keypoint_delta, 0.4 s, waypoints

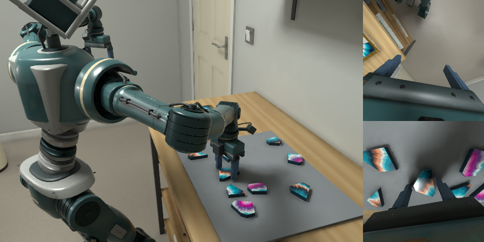R 121 592 813, 0 100 0, 55 0 -84, 63. L -375 361 1330, 0 100 0, -89 0 46, 110. Base. Camera 619, -2 45 89, 100 4 0

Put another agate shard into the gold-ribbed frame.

R500500500509500486491500514 B500500500
